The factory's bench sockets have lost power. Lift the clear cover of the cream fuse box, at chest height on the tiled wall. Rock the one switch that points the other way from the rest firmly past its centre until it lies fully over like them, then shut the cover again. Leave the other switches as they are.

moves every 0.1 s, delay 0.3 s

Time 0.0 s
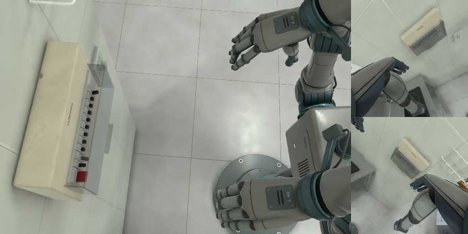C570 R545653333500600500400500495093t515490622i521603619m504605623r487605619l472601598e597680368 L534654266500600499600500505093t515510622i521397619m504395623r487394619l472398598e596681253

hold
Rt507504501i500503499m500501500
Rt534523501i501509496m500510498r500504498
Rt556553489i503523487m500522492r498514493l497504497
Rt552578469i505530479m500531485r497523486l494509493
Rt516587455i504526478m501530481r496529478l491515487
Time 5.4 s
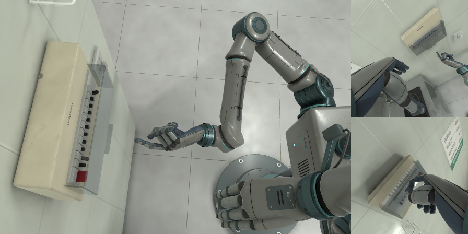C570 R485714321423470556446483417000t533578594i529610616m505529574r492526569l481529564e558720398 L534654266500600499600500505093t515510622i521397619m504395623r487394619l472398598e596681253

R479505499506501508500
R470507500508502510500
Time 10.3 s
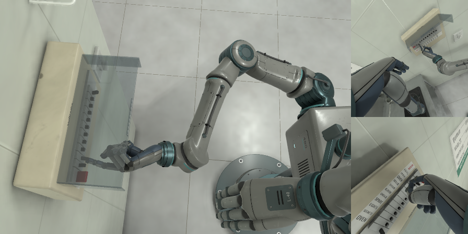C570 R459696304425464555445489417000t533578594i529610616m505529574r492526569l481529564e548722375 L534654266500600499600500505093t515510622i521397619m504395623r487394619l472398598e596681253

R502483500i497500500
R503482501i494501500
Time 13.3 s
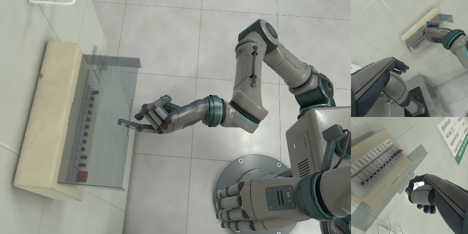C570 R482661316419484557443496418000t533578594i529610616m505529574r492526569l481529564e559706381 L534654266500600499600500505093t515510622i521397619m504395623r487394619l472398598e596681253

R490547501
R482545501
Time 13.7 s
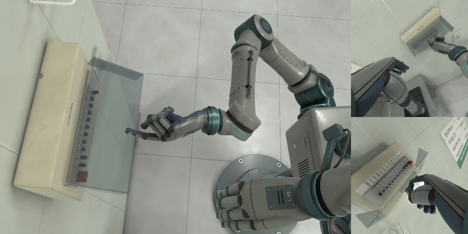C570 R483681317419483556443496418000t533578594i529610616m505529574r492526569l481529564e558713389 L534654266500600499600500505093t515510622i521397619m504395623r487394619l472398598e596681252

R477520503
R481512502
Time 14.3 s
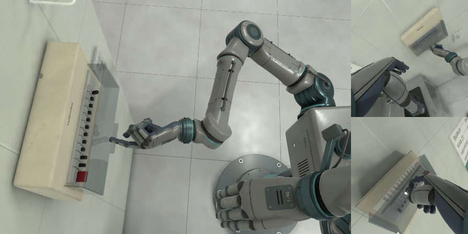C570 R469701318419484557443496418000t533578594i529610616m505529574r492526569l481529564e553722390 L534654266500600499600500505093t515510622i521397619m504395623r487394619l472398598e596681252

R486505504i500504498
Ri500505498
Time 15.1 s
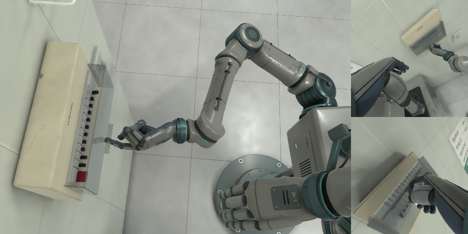C570 R466702317417484554446496416000t533578594i527605617m505529574r492526569l481529564e552725390 L536653266500600499600500505093t515510622i521397619m504395623r487394619l472398598e596681252

R524503498
R538501496i500498501
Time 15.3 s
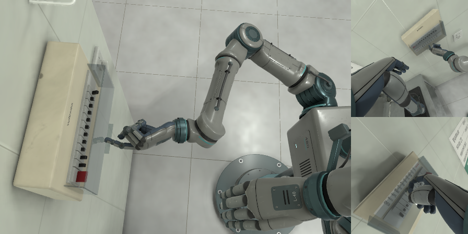C570 R467702318418483554445496416000t533578594i528607617m505529574r492526569l481529564e552724390 L535653266500600499600500505093t515510622i521397619m504395623r487394619l472398598e596681252

R545500496i499495502
R541501497
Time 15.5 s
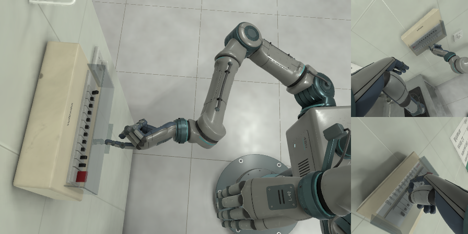C570 R468704318419484556444496417000t533578594i530614614m505529574r492526569l481529564e553724391 L534654266501600499600499505093t515510622i521397619m504395623r487394619l472398598e596681252

R532502498i499497501
R521502498
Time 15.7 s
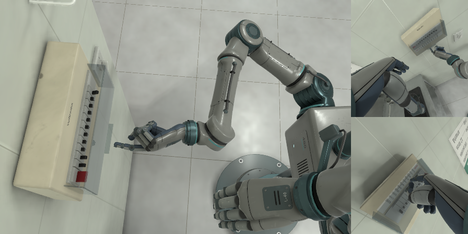C570 R476704317419484556444496418000t533578594i530615613m505529574r492526569l481529564e554722393 L533654266501600499600499505093t515510622i521397619m504395623r487394619l472398598e596681252

R513501499
R507500499
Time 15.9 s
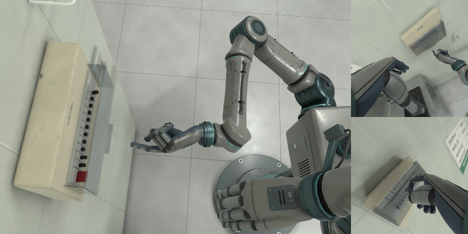C570 R485704317419483556443496418000t533578594i530611615m505529574r492526569l481529564e556719394 L535653266500600499600500505093t515510622i521397619m504395623r487394619l472398598e596681252

hold
hold
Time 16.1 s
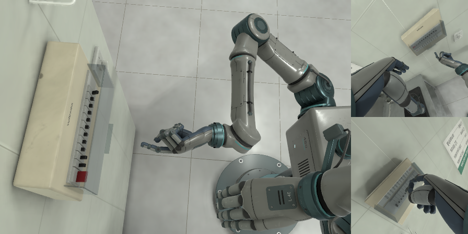C570 R490705316419483557443496418000t533578594i529610615m505529574r492526569l481529564e558718394 L534654266500600499600500505093t515510622i521397619m504395623r487394619l472398598e596681252

hold
hold
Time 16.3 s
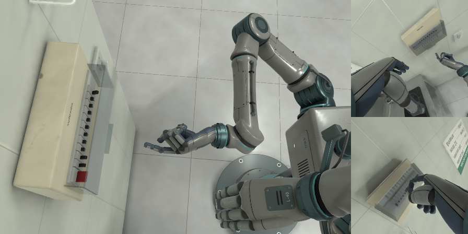C570 R492705316419483557443496418000t533578594i529610615m505529574r492526569l481529564e558717394 L534654266501600499600499505093t515510622i521397619m504395623r487394619l472398598e596681252

hold
hold
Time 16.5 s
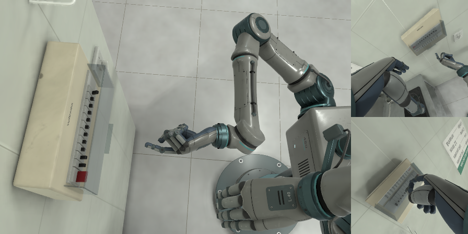C570 R492705316420483557443496418000t533578594i529610615m505529574r492526569l481529564e558717394 L534654266500600499600500505093t515510622i521397619m504395623r487394619l472398598e596681252

hold
hold
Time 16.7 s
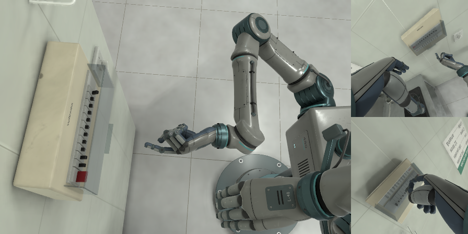C570 R492705316420484557443496418000t533578594i529610615m505529574r492526569l481529564e558717394 L534654266501600499600500505093t515510622i521397619m504395623r487394619l472398598e596681252

hold
hold
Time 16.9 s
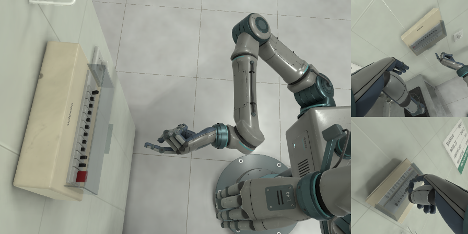C570 R492705316420483557443496418000t533578594i529610615m505529574r492526569l481529564e558717394 L534654266500600499600500505093t515510622i521397619m504395623r487394619l472398598e596681252

hold
hold
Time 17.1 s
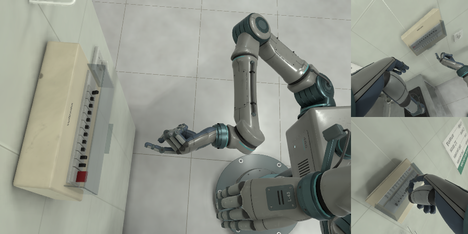C570 R492705316420483557443496418000t533578594i529610615m505529574r492526569l481529564e558717394 L534654266500600499600500505093t515510622i521397619m504395623r487394619l472398598e596681252

hold
hold
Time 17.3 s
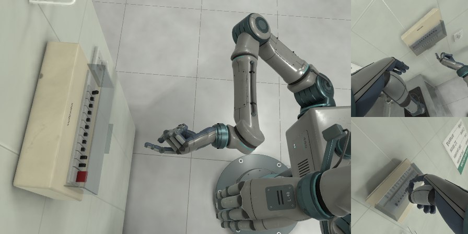C570 R492705316420483557443496418000t533578594i529610615m505529574r492526569l481529564e558717394 L534654266500600499600500505093t515510622i521397619m504395623r487394619l472398598e596681252

hold
hold
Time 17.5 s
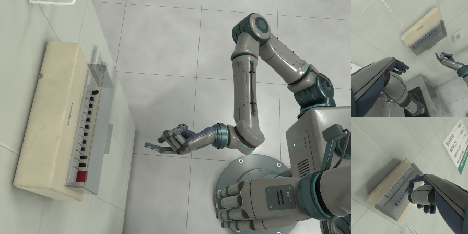C570 R492705316420483557443496418000t533578594i529610615m505529574r492526569l481529564e558717394 L534654266500600499600500505093t515510622i521397619m504395623r487394619l472398598e596681252

hold
hold
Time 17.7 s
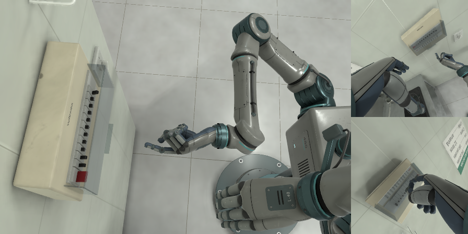C570 R492705316420483557443496418000t533578594i529610615m505529574r492526569l481529564e558717394 L534654266500600499600500505093t515510622i521397619m504395623r487394619l472398598e596681252

done
